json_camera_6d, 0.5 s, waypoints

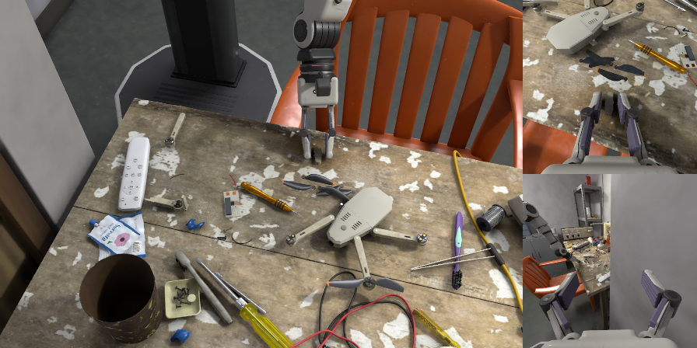R -578 -475 960, 68 61 -40, -73 54 -42, 96. L 107 -46 1066, 3 98 18, -100 2 4, 27. Camera 852, -4 -59 -80
{"right": {"position": [-0.578, -0.475, 0.960], "rotation": [0.040, -0.578, -0.815, -0.734, 0.537, -0.417], "gripper": 0.096}, "left": {"position": [0.107, -0.046, 1.066], "rotation": [-0.032, 0.183, -0.983, -0.999, 0.023, 0.037], "gripper": 0.027}}

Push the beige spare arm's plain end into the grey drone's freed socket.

{"right": {"position": [-0.578, -0.474, 0.960], "rotation": [0.040, -0.579, -0.814, -0.734, 0.536, -0.418], "gripper": 0.096}, "left": {"position": [0.061, -0.073, 1.048], "rotation": [-0.362, 0.205, -0.909, -0.919, -0.242, 0.311], "gripper": 0.027}}
